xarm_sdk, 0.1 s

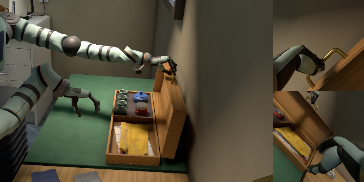R 496 -166 964, 30 3 -95, 95 8 30, 50, tips 12 8 105, 18 71 106, 3 71 105. L 828 84 1045, 71 0 -71, -71 0 -71, 0, tips 13 -35 104, 18 -42 105, 3 -40 103. Base. Camera 630 -1145 1483, 3 92 -40, 100 0 8
right.set_servo_cartesian([496.0, -166.0, 963.6, 162.4, -0.1, 94.9])
right.set_gripper_position(526)
right.move_thumb(12.4, 8.1, 104.6)
right.move_index(18.0, 70.5, 105.6)
right.move_middle(3.4, 70.7, 105.2)
left.set_servo_cartesian([828.0, 83.7, 1045.0, -134.9, 0.0, -89.9])
left.set_gripper_position(0)
left.move_thumb(12.7, -34.6, 103.7)
left.move_index(17.9, -41.8, 105.4)
left.move_middle(3.3, -40.0, 102.9)
base.move(0.0, 0.0, 0.0)

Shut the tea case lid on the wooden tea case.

right.set_servo_cartesian([495.3, -165.9, 964.0, 162.3, 0.0, 94.9])
right.set_gripper_position(530)
right.move_thumb(12.5, 7.9, 104.5)
right.move_index(17.9, 71.0, 105.5)
right.move_middle(3.4, 70.9, 105.2)
left.set_servo_cartesian([821.2, 84.0, 1048.1, -134.9, 0.0, -90.0])
left.move_thumb(14.9, -53.1, 95.8)
left.move_index(15.9, -28.8, 99.7)
left.move_middle(3.3, -39.3, 102.6)
base.move(-0.1, 0.0, 0.0)
